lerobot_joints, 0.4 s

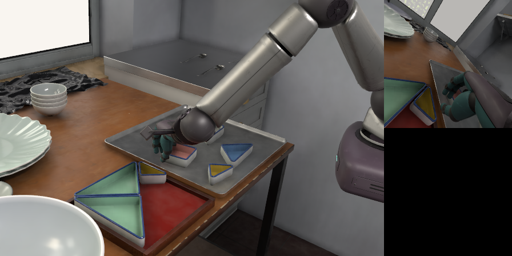R joints -46 51 -13 93 115 -50 -48, 583 180 909, 23 -21 -95, 68 -66 31, 16, tips 15 31 124, 24 63 125, 6 63 125, -10 40 66, -21 39 60. Torso joints 712. Base. Camera 166 1032 1435, 33 -84 -42, -91 -40 8
{"j1.pos": -46.0, "j2.pos": 51.1, "j3.pos": -13.2, "j4.pos": 92.6, "j5.pos": 114.9, "j6.pos": -50.1, "j7.pos": -47.5, "grip.pos": 17, "thumb_x.pos": 14.6, "thumb_y.pos": 31.3, "thumb_z.pos": 124.2, "index_x.pos": 23.7, "index_y.pos": 62.8, "index_z.pos": 124.9, "middle_x.pos": 6.4, "middle_y.pos": 62.5, "middle_z.pos": 125.1, "ring_x.pos": -9.7, "ring_y.pos": 40.1, "ring_z.pos": 65.7, "little_x.pos": -21.4, "little_y.pos": 38.9, "little_z.pos": 59.5, "t1.pos": 712.2, "forward.pos": 0.0, "left.pos": 0.0, "turn_left.pos": 0.0}

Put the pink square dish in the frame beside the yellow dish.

{"j1.pos": -48.7, "j2.pos": 46.2, "j3.pos": -25.4, "j4.pos": 114.4, "j5.pos": 67.5, "j6.pos": -32.0, "j7.pos": -14.4, "grip.pos": 18, "thumb_x.pos": 14.7, "thumb_y.pos": 30.6, "thumb_z.pos": 124.2, "index_x.pos": 23.7, "index_y.pos": 63.7, "index_z.pos": 124.8, "middle_x.pos": 6.4, "middle_y.pos": 63.1, "middle_z.pos": 125.1, "ring_x.pos": -9.7, "ring_y.pos": 40.0, "ring_z.pos": 65.2, "little_x.pos": -21.3, "little_y.pos": 38.9, "little_z.pos": 58.9, "t1.pos": 712.0, "forward.pos": 0.0, "left.pos": 0.0, "turn_left.pos": 0.0}
